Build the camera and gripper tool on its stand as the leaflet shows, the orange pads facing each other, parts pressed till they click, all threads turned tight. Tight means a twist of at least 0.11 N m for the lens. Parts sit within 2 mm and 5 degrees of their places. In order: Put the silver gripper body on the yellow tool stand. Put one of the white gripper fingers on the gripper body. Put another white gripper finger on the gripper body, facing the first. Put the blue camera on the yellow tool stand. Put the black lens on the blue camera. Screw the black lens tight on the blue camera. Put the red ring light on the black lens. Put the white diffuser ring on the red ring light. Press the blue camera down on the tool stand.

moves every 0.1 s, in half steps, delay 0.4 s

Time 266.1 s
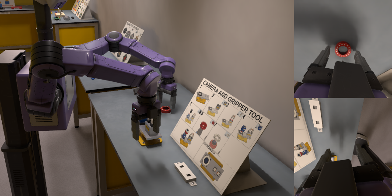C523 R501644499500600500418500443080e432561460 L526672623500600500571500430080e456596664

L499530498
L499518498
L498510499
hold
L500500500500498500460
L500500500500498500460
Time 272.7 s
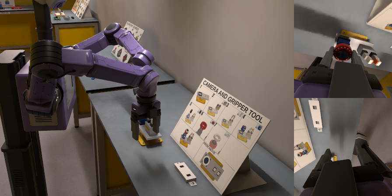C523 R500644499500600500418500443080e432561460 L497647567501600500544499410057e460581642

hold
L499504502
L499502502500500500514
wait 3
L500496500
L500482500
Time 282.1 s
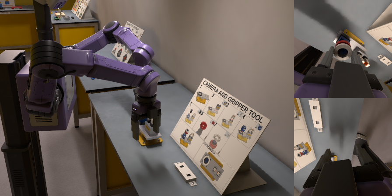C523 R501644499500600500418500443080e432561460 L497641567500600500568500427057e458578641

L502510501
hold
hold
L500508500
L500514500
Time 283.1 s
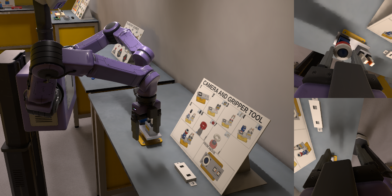C523 R501643499500600500418500443080e432561460 L497644567500600500559499419057e459580641

L500504500
hold
hold
hold
L500500500
L500496500
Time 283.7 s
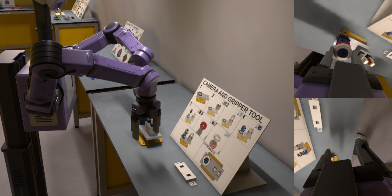C523 R501644499500600500418500443080e432561460 L497644567500600500559500419057e459580641

hold
hold
hold
L500498500
L500500500500502500514
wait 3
L500498500
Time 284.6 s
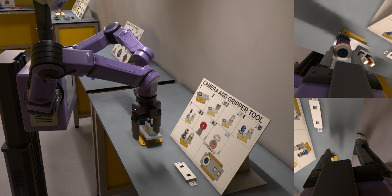C523 R501644499500600500418500443080e431561460 L497644567500600500559500419057e459580641

L498484499
L498464499500496500500
L498432501498486499500
L499412504494470498491
L498430508488444498500
L497466511482422499500
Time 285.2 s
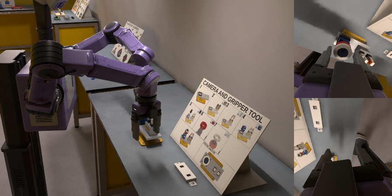C523 R501644499500600500418500443080e432561460 L497642567500600500558500419071e458579641

L496500513479406500500
L496512513476400503500
L496516513475398507500
L494514513472398508500
L494514513471398512500
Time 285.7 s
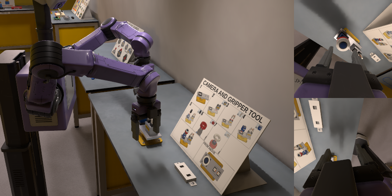C523 R501644499500600500418500443080e432561460 L496630568503600493582494443062e455575645

L493514515471400514500
L494514513470400518500
L496514513469402520500
L494514513468402524500
L494514513467404528500
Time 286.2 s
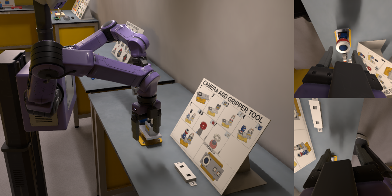C523 R501644499500600500418500443080e432561460 L495633571508597478599495515062e454580657

L494514513465406531500
L496512513463406533500
L495512515462408535500
L495512515461408538500
L493514515462412543500
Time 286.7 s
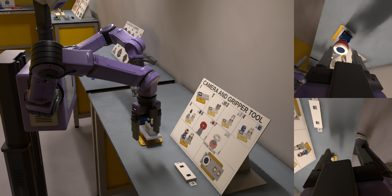C523 R501644499500600500418500443080e432561460 L494636573514592464563520575062e450587668

L494512513460414544500
L494512513459416546500
L496512513458416548500
L493512515457418552500
L493512515457420554500
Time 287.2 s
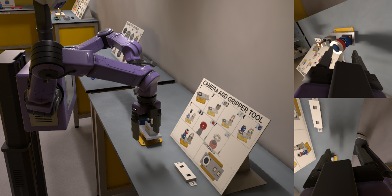C523 R501644499500600500418500443080e432561460 L493639577519584449489554583062e443596679

L493512515456424558500
L493512515455426560500
L493512515452428561500
L495512515452430563500
L494510513454436563500
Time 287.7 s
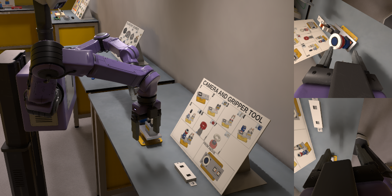C523 R501644499500600500418500443080e432561460 L492641579524575438432559545062e438602685

L497512510457442560500
L503522490464454550500
L511534472472466538500
L513536462483480522500
L512528466
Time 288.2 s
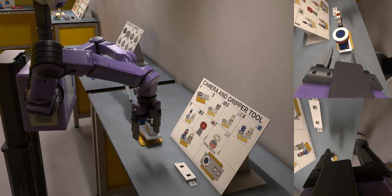C523 R501644499500600500418500443080e432561460 L491644582527563427404525485062e429608691

L506516479
L503506490
hold
hold
hold
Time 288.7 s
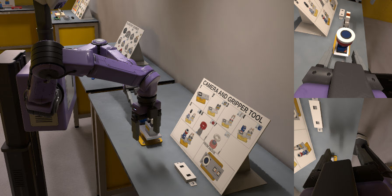C523 R501644499500600500418500443080e432561460 L493650577529557423407500464062e432611690

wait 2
L505508489
L509518476500502500500
L517530459
L519536451
L517532457500502500500
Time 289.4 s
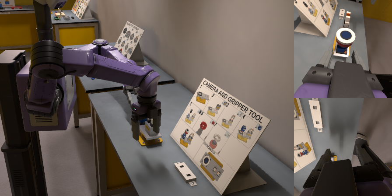C523 R501644499500600500418500443080e432561460 L493650576530557423407500464062e433611690

L512522468
L505510483
hold
hold
hold
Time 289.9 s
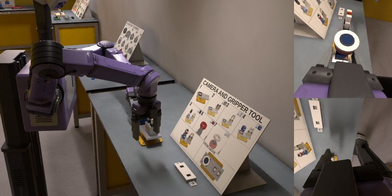C523 R501644499500600500418500443080e432561460 L497657568528557423406500466062e442613683

L500500500500500500460
L500500500500500500460
L500500500500500500460
L500500500500500500490
L500500500500500500490
L500500500500500500490
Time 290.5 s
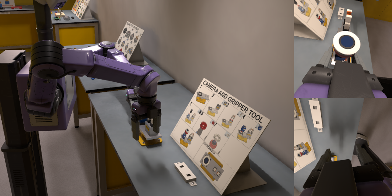C523 R501644499500600500418500443080e432561460 L497657567528557423406500466050e443613683

L500504500
L501508498
L503514497
L504518495
L504520495
hold
L504518495
L503512497
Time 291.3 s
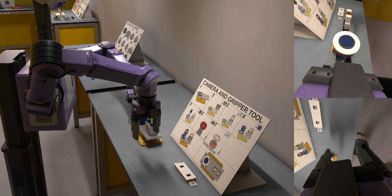C523 R500643499500600500418500443080e432561460 L497657567528557423406500466040e443613682

L502510499
hold
hold
hold
L502504501
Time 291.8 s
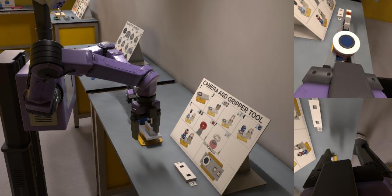C523 R500644499500600500418500443080e432561460 L497657567528556422406500466040e443614683

L499498502
hold
L499496502
hold
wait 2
L500500500
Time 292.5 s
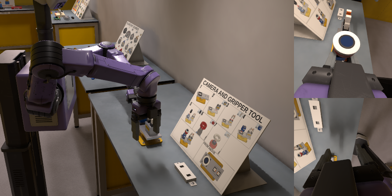C523 R501644499500600500418500443080e431561460 L497657567528557422406500466040e443613683

L500502500502500501521
hold
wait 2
L499500502
L497492511
L490480526
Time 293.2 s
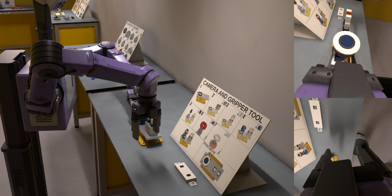C523 R501643499500600500418500443080e432561460 L497657567528557423406500466061e443613683

L481460551
L472440571500500500534
L466422584
L466416586
L468418578
L474430565
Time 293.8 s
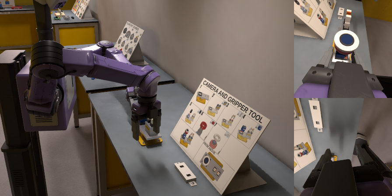C523 R501644499500600500418500443080e432561460 L495653572528558423406500466061e436612688

L481448549
L486464531
L493482517
hold
L499498502
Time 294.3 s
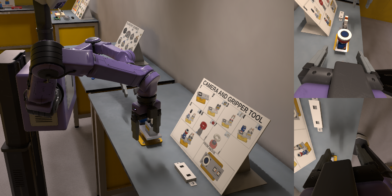C523 R501644499500600500418500443080e432561460 L489637588528557423406500466094e419609696

hold
hold
hold
hold
hold
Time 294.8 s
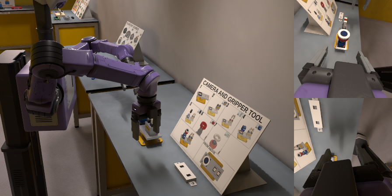C523 R501644499500600500418500443080e432561460 L487634591528558423406500466094e417609696

hold
hold
hold
hold
hold
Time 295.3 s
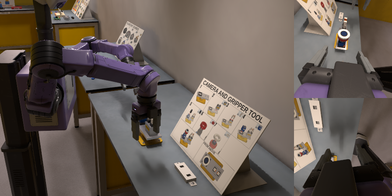C523 R501644499500600500418500443080e432561460 L487634592528558423406500466094e417609696

hold
hold
hold
hold
hold
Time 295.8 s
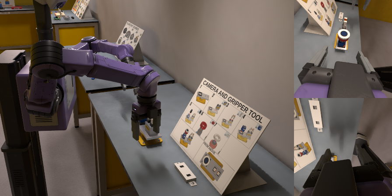C523 R501644499500600500418500443080e432561460 L487634592528558423406500466094e417609696

done
